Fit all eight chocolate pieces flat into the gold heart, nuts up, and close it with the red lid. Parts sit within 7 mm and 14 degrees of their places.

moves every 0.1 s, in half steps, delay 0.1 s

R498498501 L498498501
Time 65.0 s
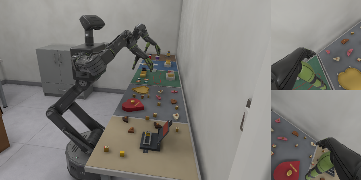C522 R515579536500600500598500481096t515488623i521606624m504606625r487607622l472604602e451560481 L538574628500600501402500519096t515512623i521394624m504394625r487393622l472396602e496556700

Lm500502500
Li498500500m500519499r500511501l500502501
Li496500500m500544485r500542494l502524507
Li495500500m502554462r502563467l506554496
Lm502539457r503549448l507560467
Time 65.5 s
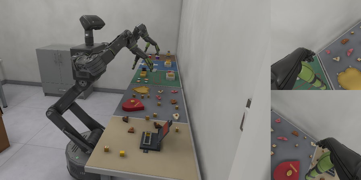C522 R515579536500600500598500481096t515488623i521606624m504606625r487607622l472604602e451560481 L538574628500600501402500519085t515512623i518395624m504430616r487426619l473413608e496556700

Li498500500m502516471l504536455
Ll501509467
Lm500501494l500499488
Lt500499500i500501500m500500495r500499495l501499494
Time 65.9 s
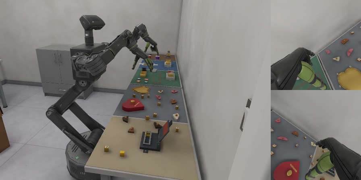C522 R515579536500600500598500481096t515488623i521606624m504606625r487607622l472604602e451560481 L538574628500600501402500519071t515512623i515395624m506457579r490461571l478462565e496556700

R491498495 L497498495500504500500t500488501i500511501
R482498486 L496498487500510500500t500485501i500513501
R465498468 L493498472500522500500t500487498i500515494
R444498449 L491498458500536500500t500489492i500514486
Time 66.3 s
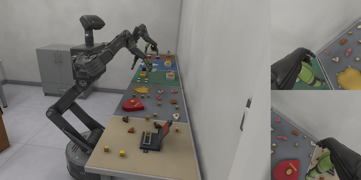C522 R513579534500600500598500481096t515488623i521606624m504606625r487607622l472604602e450561480 L538574626500600501403500524052t515499624i515407625m506457574r490460566l479461560e497556700

R424498430 L488504439500548500500t501488484i501512484
R410498415 L489512426499560498500t500490486i501510490
R402506407 L489530417497566499500t500489490i501510496
R399520406 L489552417498568501500t501489496i501510499
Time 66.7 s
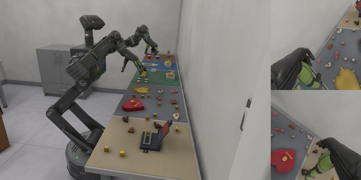C522 R496579518500600500598500481096t515488623i521606624m504606625r487607622l472604602e430565472 L536576612500600501420500560029t516484609i516425608m506457574r490460566l479461560e500559695

R400538408498502501500 L489570417498570501500t501494499i501505500e527542458
R401556410 L488576419497570499500t501493500i500504500
R407566418e327530541 L488578419499568498500t500501500i501503499
R420568430e359526552 L488578419499568498500t500493497i502511495m500500498r500500498l500500498e516528464
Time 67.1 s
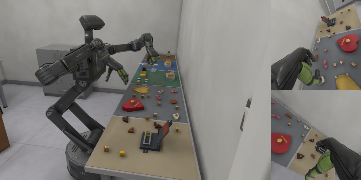C522 R475590497500600500598500481096t515488623i521606624m504606625r487607622l472604602e393573471 L534591593500600501461499592014t517474607i517433608m506457574r490460566l479461560e506568685

R442556448 L490578418497568499500t500499500i500501500m500500501r500499500l499500500
R462536467 L492576419497568499500t500499500i499499501m500500501l500500501e520568404
R481520483 L493580426500562500500t500501501i499495502r500500501l500500501
L496576440499550498500
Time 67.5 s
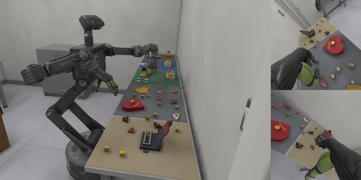C522 R463601487501600500598499481096t515488623i521606624m504606625r487607622l472604602e369577481 L532609575499600500511500599011t517473606i518436607m506457574r490459566l479461560e511578668

L494558456499538498500
L494538474499526498500
L497518488499514498500
hold
